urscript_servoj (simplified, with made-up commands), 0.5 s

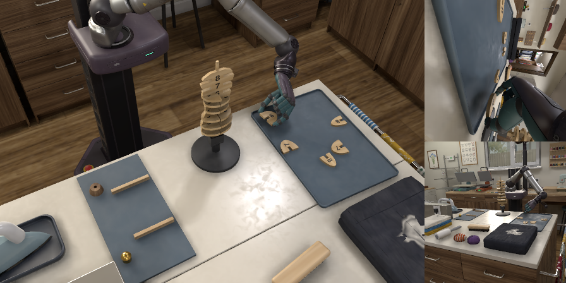R joints -50 65 5 66 110 -76 -117, 549 318 914, 10 -80 -59, 99 12 0, 36, tips 14 12 124, 15 80 125, 6 45 62, -10 41 57, -22 41 51. Torso joints 714. Base. Camera 1324 -360 1950, -56 34 -75, 50 86 1
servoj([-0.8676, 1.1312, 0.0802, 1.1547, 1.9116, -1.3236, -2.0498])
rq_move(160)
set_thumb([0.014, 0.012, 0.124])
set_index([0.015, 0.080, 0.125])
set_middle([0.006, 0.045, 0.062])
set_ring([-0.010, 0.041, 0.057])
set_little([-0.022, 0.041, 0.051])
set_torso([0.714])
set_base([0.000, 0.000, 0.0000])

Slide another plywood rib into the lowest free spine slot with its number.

servoj([-0.7974, 0.8951, 0.0659, 1.2131, 1.9663, -1.4025, -2.2242])
rq_move(200)
set_thumb([0.015, 0.023, 0.123])
set_index([0.016, 0.068, 0.124])
set_ring([-0.010, 0.043, 0.056])
set_little([-0.021, 0.041, 0.051])
